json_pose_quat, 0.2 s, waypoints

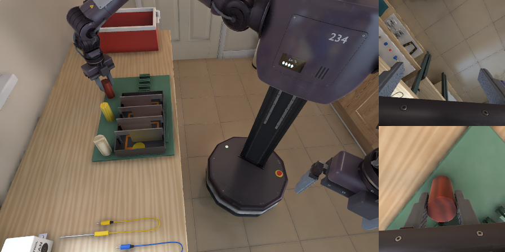R 319 -673 896, 0 0 -100, -99 13 0, 37. L 451 148 1107, 0 0 -100, 0 100 0, 110. Base. Camera 690 -22 1500, -50 -31 -80, -54 84 1
{"right": {"position": [0.319, -0.673, 0.896], "rotation": [0.000, -0.660, 0.751, 0.002], "gripper": 0.037}, "left": {"position": [0.451, 0.148, 1.107], "rotation": [0.001, 0.000, -1.000, -0.001], "gripper": 0.110}, "base": [0.000, 0.000, 0.000]}

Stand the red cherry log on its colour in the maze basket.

{"right": {"position": [0.319, -0.653, 0.961], "rotation": [-0.002, -0.660, 0.751, 0.001], "gripper": 0.027}, "left": {"position": [0.452, 0.149, 1.107], "rotation": [0.000, 0.000, -1.000, -0.001]}}
